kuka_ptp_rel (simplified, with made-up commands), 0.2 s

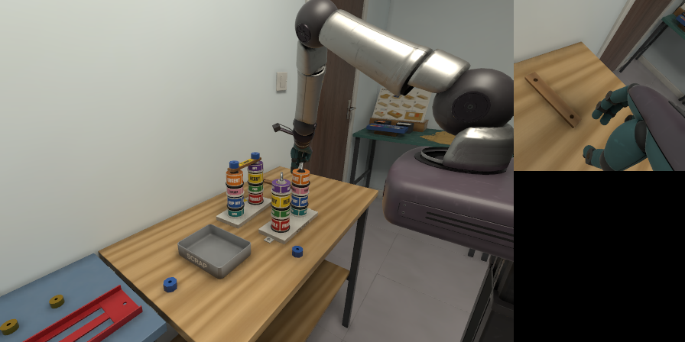R joints 2 63 -32 91 71 3 -8, 580 -285 915, 15 7 -99, 37 -93 -1, 37, tips 15 21 124, 24 73 125, 6 73 125, -10 40 66, -21 39 60. Torso joints 816. Base. Camera 61 599 1283, 59 -73 -35, -78 -63 0

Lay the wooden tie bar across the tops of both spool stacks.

PTP_REL {A1 -7.11, A2 10.18, A3 -13.72, A4 -6.25, A5 -2.56, A6 11.30, A7 16.90}
GRIP(37.7)
